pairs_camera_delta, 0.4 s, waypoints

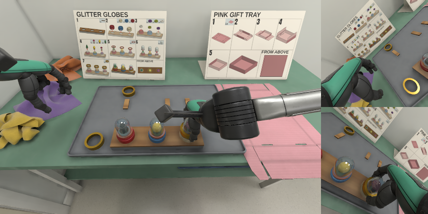R 91 65 410, -1 68 73, 1 -73 68, 50, tips 15 14 124, 24 79 125, 7 78 125, -9 40 59, -21 40 53. L -281 -22 363, -1 68 74, -16 73 -67, 55, tips 15 -11 124, 24 -82 126, 6 -81 125, -10 -40 66, -21 -39 60. Base. Head 0 35. Camera 416, 0 -68 -74

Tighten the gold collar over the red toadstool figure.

R: position x=+0 y=+1 z=+0 rotation rx=-0.3 ry=+35.9 rz=+38.2 grip=-15 thumb thumb_x=+1 thumb_y=+18 thumb_z=-2 index index_x=-1 index_y=-11 index_z=-1 middle middle_x=+0 middle_y=-10 middle_z=-2 ring ring_x=-1 ring_y=+1 ring_z=-2 little little_x=+0 little_y=+1 little_z=-2 | L: position x=+0 y=+0 z=+0 grip=+1 thumb thumb_x=+0 thumb_y=+1 thumb_z=+0 index index_x=+0 index_y=+0 index_z=+0 little little_x=+0 little_y=+0 little_z=+0 | base forward=+0 left=+0 turn_left=+0.0 | head pan=-0.1 tilt=+0.1
